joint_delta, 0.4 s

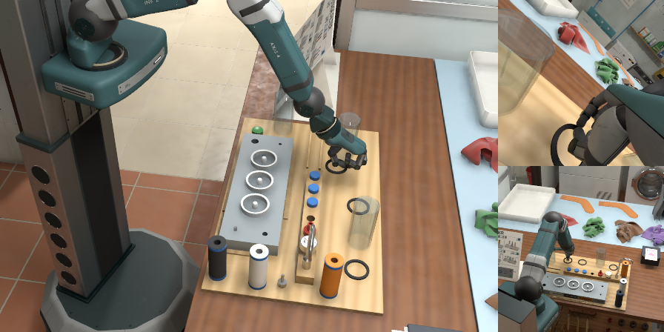R joints -13 60 90 -8 0, 678 162 63, 2 0 -100, 97 23 2, 0, tips 18 35 106, 20 52 108, 6 44 63. Torso joints 776. Base. Camera 923 -1009 1096, -31 68 -66, 90 43 3

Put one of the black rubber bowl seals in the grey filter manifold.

R504411726337503500t501504499i500497498m500500500 B500500500
